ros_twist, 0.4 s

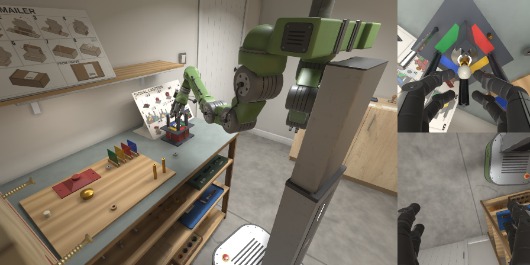R 164 -464 89, 0 0 -100, 0 100 0, 126, tips 18 -74 147, 18 74 147, -18 74 147, -18 -74 147. L 639 132 151, 19 32 -93, -86 51 0, 27, tips 19 22 146, 18 -21 147, -18 -21 147, -18 21 147. Base. Camera -272 745 635, 66 -58 -48, -65 -76 3

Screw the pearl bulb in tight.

right_twist: {linear: {x: 0.000, y: 0.000, z: 0.000}, angular: {x: 0.00, y: 0.00, z: 0.00}}
right_gripper: {position: 0.126}
right_thumb: {thumb_x: 0.000, thumb_y: 0.000, thumb_z: 0.000}
right_index: {index_x: 0.000, index_y: 0.000, index_z: 0.000}
right_middle: {middle_x: 0.000, middle_y: 0.000, middle_z: 0.000}
right_ring: {ring_x: 0.000, ring_y: 0.000, ring_z: 0.000}
left_twist: {linear: {x: -0.001, y: 0.001, z: -0.002}, angular: {x: 0.01, y: -0.01, z: 0.02}}
left_gripper: {position: 0.027}
left_thumb: {thumb_x: 0.000, thumb_y: 0.000, thumb_z: 0.000}
left_index: {index_x: 0.000, index_y: 0.000, index_z: 0.000}
left_middle: {middle_x: 0.000, middle_y: 0.000, middle_z: 0.000}
left_ring: {ring_x: 0.000, ring_y: 0.000, ring_z: 0.000}
cmd_vel: {linear: {x: 0.000, y: 0.000}, angular: {z: 0.000}}
